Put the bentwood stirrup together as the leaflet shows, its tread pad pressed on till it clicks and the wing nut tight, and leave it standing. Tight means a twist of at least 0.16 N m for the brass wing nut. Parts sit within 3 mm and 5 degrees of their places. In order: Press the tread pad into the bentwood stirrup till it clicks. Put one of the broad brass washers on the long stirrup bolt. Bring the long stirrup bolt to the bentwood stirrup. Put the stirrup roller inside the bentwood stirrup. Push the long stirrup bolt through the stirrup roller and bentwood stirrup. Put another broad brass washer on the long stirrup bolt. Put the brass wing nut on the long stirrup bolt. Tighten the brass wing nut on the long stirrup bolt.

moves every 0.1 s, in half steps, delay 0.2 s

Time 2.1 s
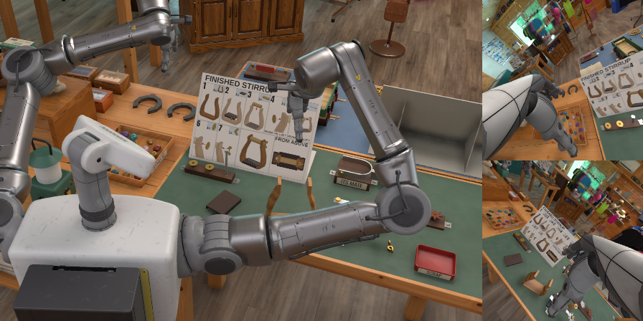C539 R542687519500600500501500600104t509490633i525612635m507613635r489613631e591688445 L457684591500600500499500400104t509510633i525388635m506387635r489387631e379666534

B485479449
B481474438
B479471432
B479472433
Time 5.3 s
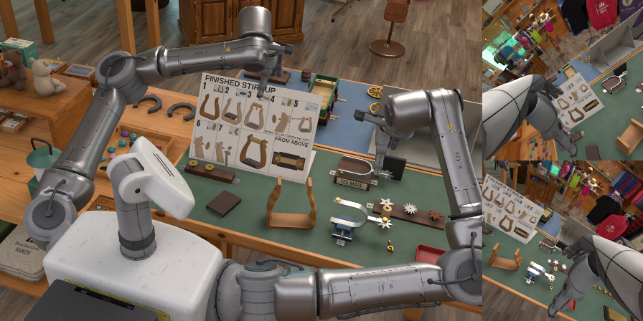C539 R590696502493600501535501594104t509490633i525612635m507613635r489613631e613693412 L528683560500600500466500406104t509510633i525388635m506387635r489387631e435666531

R483494537501498492500e493482536
R486496527501498494500e494484526
R489496517e497492518
R491496509502500496500e497494512
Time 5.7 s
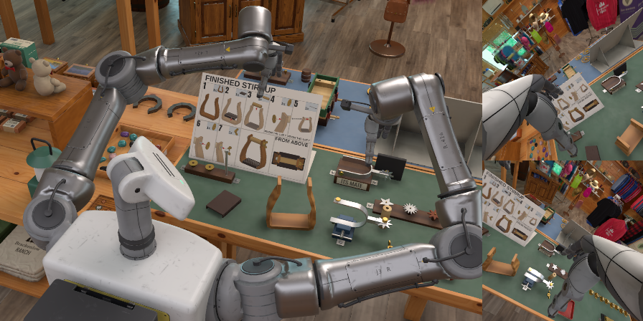C539 R587696511498600500534501594104t509490633i525612635m507613635r489613631e611688420 L528684560500600500466500406104t509510633i525388635m506387635r489387631e435666531

Re499500506
hold
R498498498500500500500
hold
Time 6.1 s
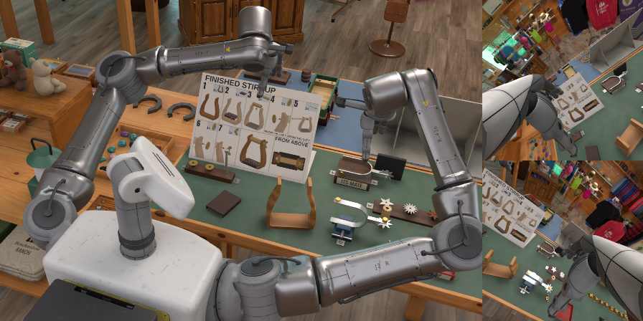C539 R587696513500600500534500594104t509490633i525612635m507613635r489613631e611687421 L528684560500600500466500406104t509510633i525388635m506387635r489387631e435666531

R496498498 L494502499500498500500t500498501i500502501m500502500r500502500
L486516499500486500500t501495501i500505501m500506500r500506500
L476532498500476500500t501492500i500509500m500509500r500509500
L470542499500468500500t501495500i500508499m500505500r500505500e494508505
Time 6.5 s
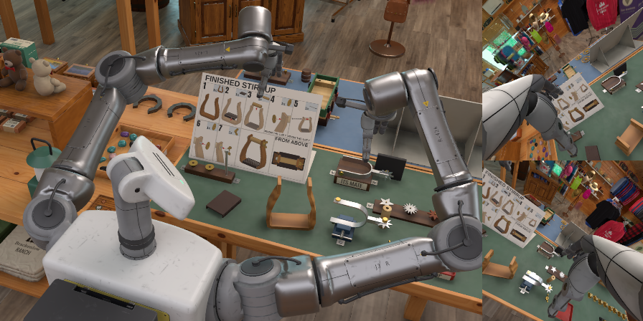C539 R587696513500600500534500594104t509490633i525612635m507613635r489613631e611687421 L527684560500600500468500405104t509509633i525389635m506388635r489388631e435666531

L468548499500462500500t501497500m500505500r500505500e490488497
L468550499500460500500t501496500i500499499m500504500r500504500e489476491
L466550499500460500500t500498500i500501500m500501500e493480491
L466550499500462500500t500490501i500506501m500502500e497482492
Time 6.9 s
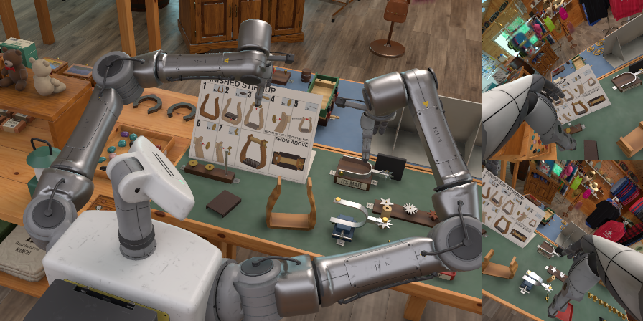C539 R587696513500600500534500594104t509490633i525612635m507613635r489613631e611687421 L522694560500600500492500400088t510502634i525399635m506397635r489396631e431665531

L466550499500462500500t500499500i500501500e501474486
L466550499500460500500e505476486
L466552499500460502500e511480485
L466552499500462502500e515488489
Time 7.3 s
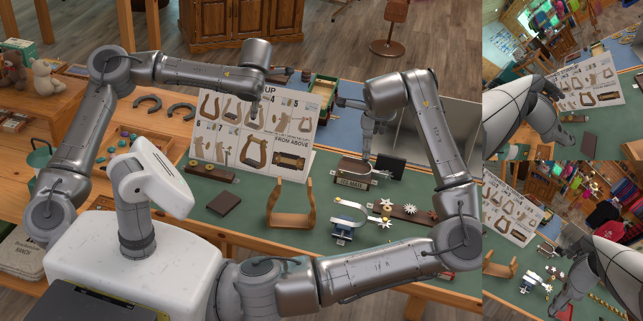C539 R587696513500600500534500594104t509490633i525612635m507613635r489613631e611687421 L516705560501600500520500402080t511496634i525401636m506399635r489399631e430660529

L468550499500462500500e515496493
L466550499500460500500e519494492
L466552499500460500500e519500494
L466552499500462502500e520504496
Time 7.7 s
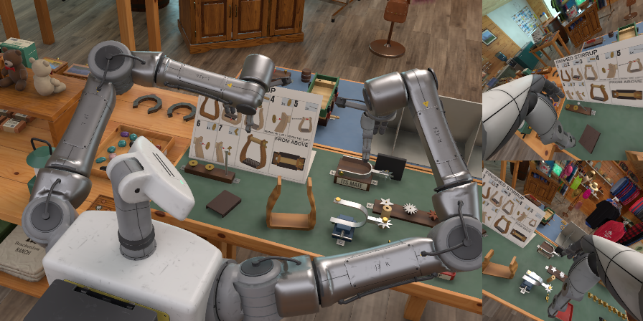C539 R587696513500600500534500594104t509490633i525612635m507613635r489613631e611687421 L509716560501600500546500411083t511498634i525399635m506399635r489399631e432657527

L466560499498462502500e524504496
L468574499500462500500e526516502
L472590500500466500500e523536514
L478602500500476500500
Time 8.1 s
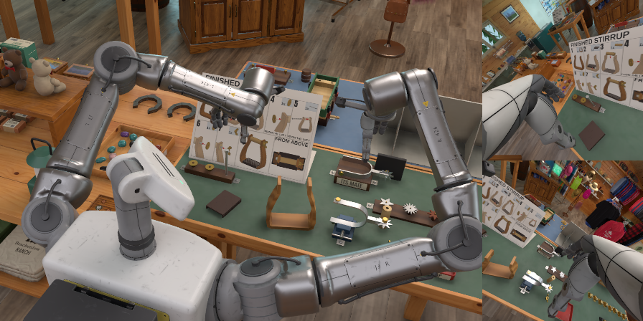C539 R587696513500600500534500594104t509490633i525612635m507613635r489613631e611687421 L503728561500600500569500428083t511498634i525399635m506399635r489399631e435657526

L484608501500484500500
L490612497
L494606498
L498588496500500500500e523554514
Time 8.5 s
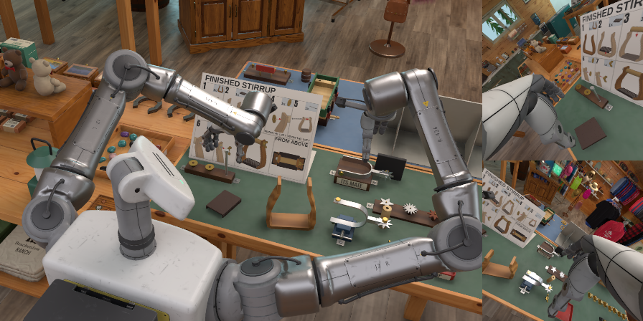C539 R587696513500600500534500594104t509490633i525612635m507613635r489613631e611687421 L499750561500600500580500440083t511498634i525399635m506399635r489399631e438669531

L496564498e519540508
L498532498
L496510500
hold
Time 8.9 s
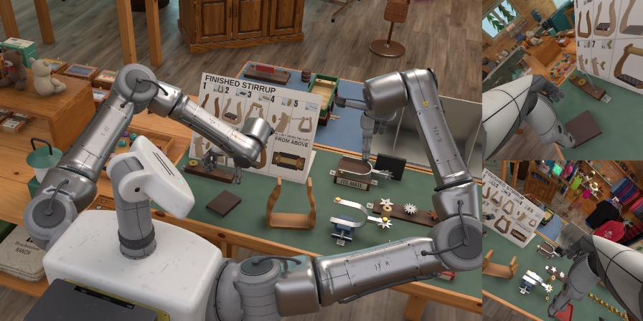C539 R587696513500600500534500594104t509490633i525612635m507613635r489613631e611687421 L499767561500600500580500440083t511498634i525399635m506399635r489399631e441677533

hold
hold
L498498498
hold
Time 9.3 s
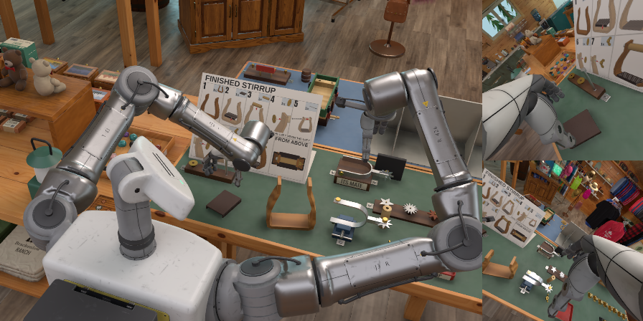C539 R587696513500600500534500594104t509490633i525612635m507613635r489613631e611687421 L499767561500600500580500440083t511498634i525399635m506399635r489399631e441677533

hold
L496496496
hold
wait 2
L496526498
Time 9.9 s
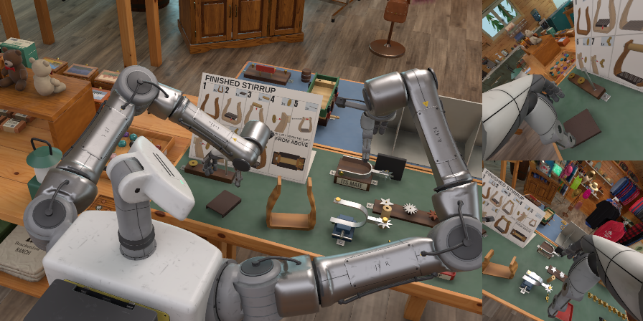C539 R587696513500600500534500594104t509490633i525612635m507613635r489613631e611687421 L499767560500600500580500440083t511498634i525399635m506399635r489399631e441677533

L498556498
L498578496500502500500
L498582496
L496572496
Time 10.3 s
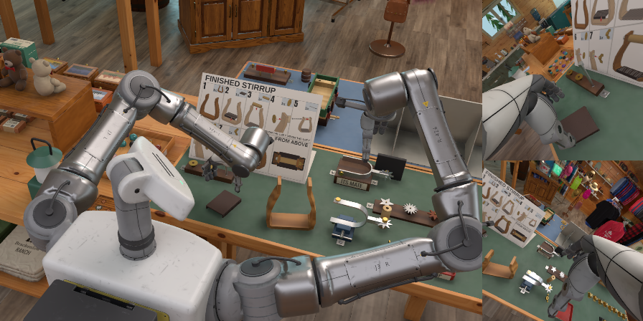C539 R587696513500600500534500594104t509490633i525612635m507613635r489613631e611687421 L499776560500600500580500440083t511498634i525399635m506399635r489399631e443683534

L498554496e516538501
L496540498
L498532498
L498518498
